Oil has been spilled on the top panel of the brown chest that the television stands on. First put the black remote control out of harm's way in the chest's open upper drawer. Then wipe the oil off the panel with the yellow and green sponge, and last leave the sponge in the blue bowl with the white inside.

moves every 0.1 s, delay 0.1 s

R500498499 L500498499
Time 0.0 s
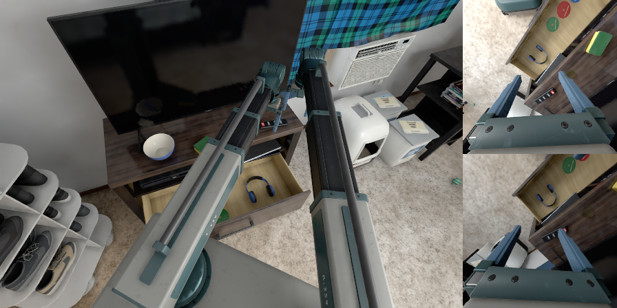C555 R565677426500600500409500541080e562614401 L530677406501600501409500541080e520614382

R503498492501500500500 L503498505501503500500
R507498481503500499500 L507498515503507499500
R511498469505499498500 L511498525505511498500
R515497460507499497500 L514497533507514498500
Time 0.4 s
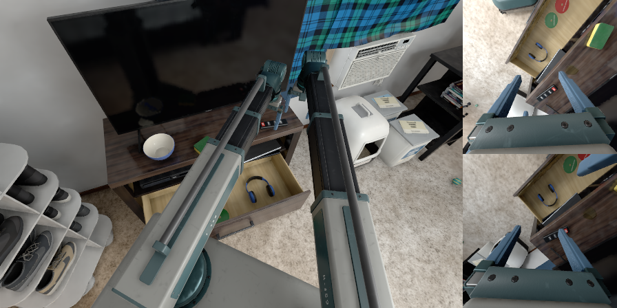C555 R567677422500600502409500541080e563614396 L532677410502600503412500547080e521614384

R517497455508499497500 L516497538508517498500
R517496454508499497500 L517496540508517498500
R517496454507498497500 L517496540508517499500
R517496455507498497500 L517496539508517499500
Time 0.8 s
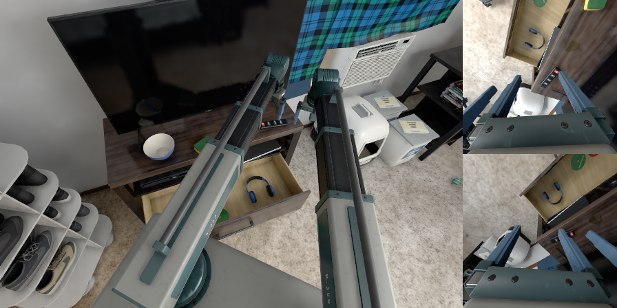C555 R573676404504599513408499540080e566614373 L538676427506599513425496566080e524614393

R517495455507499497500 L517495538509517500500
R517494454507499497500 L516494539509517500500
R516494454507499496500 L517494539509517500500
R516494454507499496500 L516494539509516501500
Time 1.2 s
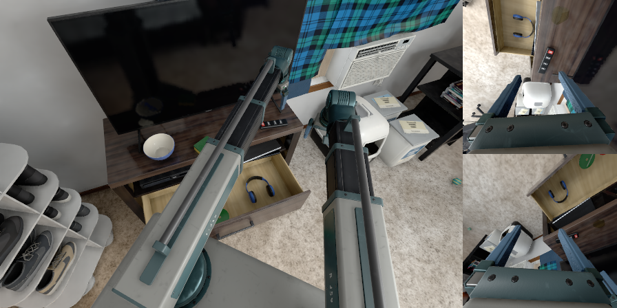C555 R581675385508597523407499537080e569614348 L545675443510597523444487582080e529614404

R516494454507499497500 L516493538510516501500
R516493454507499497500 L516492538510516502500
R515492456507499497500 L515492536509515502500
R513493460506499497500 L514492533509514502500
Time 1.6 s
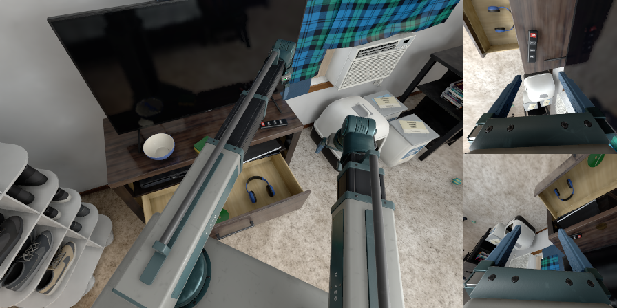C555 R587673366512593533407499536080e572614323 L552673460514593533464474590080e533614415

R511494469505499497500 L511493526507511502500
R507495480503500498500 L507495516505507501500
R503497490 L503496508
R501498496 L500497502501501500500
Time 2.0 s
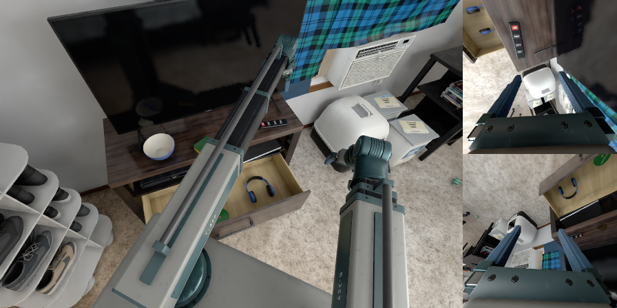C555 R591671355515591539406500535080e573614307 L556671470517591538478465591080e536614422

R500498498500500500500 L500498500
hold
hold
hold
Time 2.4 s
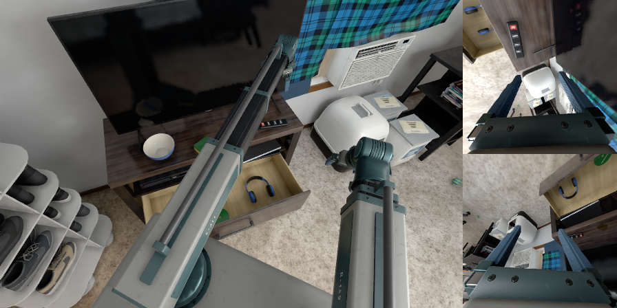C555 R592671355515591540406500535080e573614306 L556671470517591539478465591080e536614422

hold
L499498498
L499498497
hold
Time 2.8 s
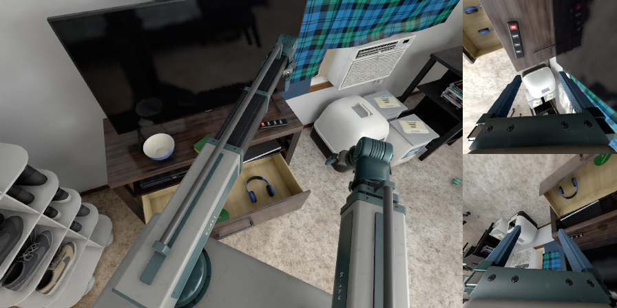C555 R592671355515591540406500535080e573614306 L556671470517591539478465591080e536614422

hold
hold
R500500499 L500499499
R500503499e500505501 L500503499e500505500
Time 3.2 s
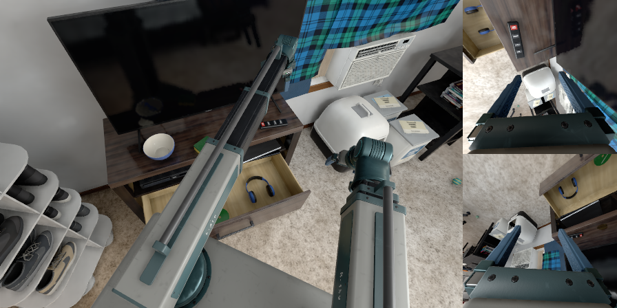C555 R592671355515591540406500535080e573614306 L556671470517591539478465591080e536614422

R500508499e500510500 L500508499e500510500
R499514500e500516500 L500514499e500516500
R499519500e500520501 L499519499e500520501
R500524499e501522502 L499524499e501522502
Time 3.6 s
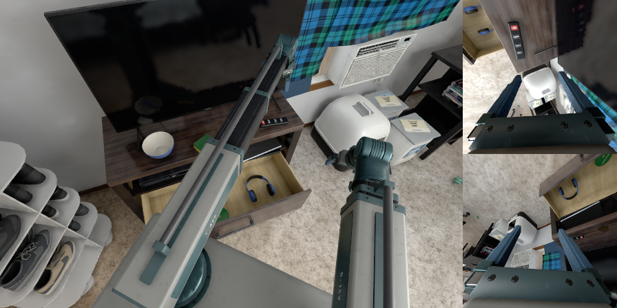C555 R592671355515591539406500535080e573613306 L556671470517591539478465591080e536613422

R500528499e502523504 L499528499e502523504
R500528499e501523503 L500527499e502523504
R499527499e500523502 L500527500e501523502
R499526498e500523500 L500525499e500523501
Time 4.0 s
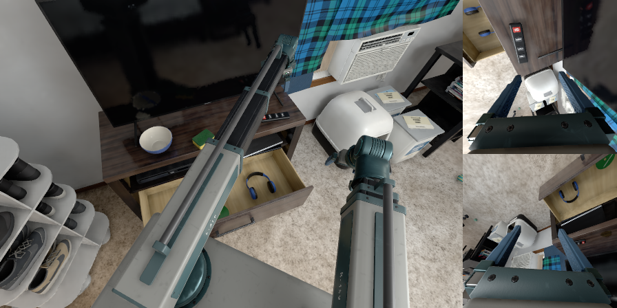C555 R592671355514591538406500535080e573613307 L556671470516591537478466592080e536613423

R500525499e500523500 L500525499e500523500
R500527499e501523501 L500526499e500523501
R500527499502500499500e500523501 L500526499e501523501
R499526499e500523500 L499526499e500523501
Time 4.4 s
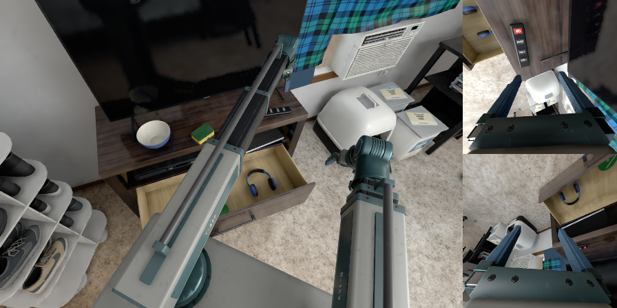C555 R592671355514592538406500535080e573613307 L556671470516591537478467592080e536613423

R499525499e500523500 L499525499e500523500
R500526499e501523501 L499526499e500523501
R500526499e501523501 L500525499e500523501
R500526499e501523501 L500525499e500523501
